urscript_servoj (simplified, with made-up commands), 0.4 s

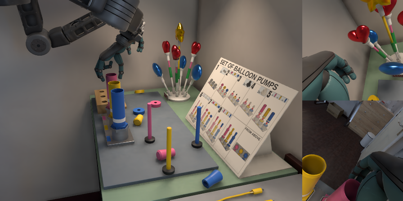R joints 60 -5 -93 66 98 -90 -109, 327 117 965, 1 0 -100, -100 -2 -1, 55, tips 15 12 125, 24 81 126, 6 82 126, -10 40 66. L joints -3 13 2 118 -8 -86 36, 477 351 1015, 0 -1 -100, -81 -58 1, 56, tips 15 -11 125, 23 -82 126, 6 -83 125, -10 -40 66. Torso joints 532. Base. Camera 209 -912 1285, 25 89 -38, 96 -27 -1
right: servoj([1.0518, -0.0892, -1.6287, 1.1603, 1.7044, -1.5692, -1.9106])
right: rq_move(110)
right: set_thumb([0.015, 0.012, 0.125])
right: set_index([0.024, 0.081, 0.126])
right: set_middle([0.006, 0.082, 0.126])
right: set_ring([-0.010, 0.040, 0.066])
left: servoj([-0.0564, 0.2349, 0.0360, 2.0675, -0.1360, -1.4937, 0.6348])
left: rq_move(105)
left: set_thumb([0.015, -0.011, 0.125])
left: set_index([0.023, -0.082, 0.126])
left: set_middle([0.006, -0.083, 0.125])
left: set_ring([-0.010, -0.040, 0.066])
set_torso([0.532])
set_base([0.000, 0.000, 0.0000])

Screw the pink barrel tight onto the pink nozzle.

right: servoj([1.0519, -0.0897, -1.6288, 1.1605, 1.7040, -1.5682, -1.9088])
right: rq_move(153)
right: set_thumb([0.015, 0.019, 0.125])
right: set_index([0.023, 0.071, 0.126])
right: set_middle([0.006, 0.072, 0.126])
left: rq_move(104)
left: set_index([0.023, -0.082, 0.125])
left: set_ring([-0.010, -0.040, 0.065])
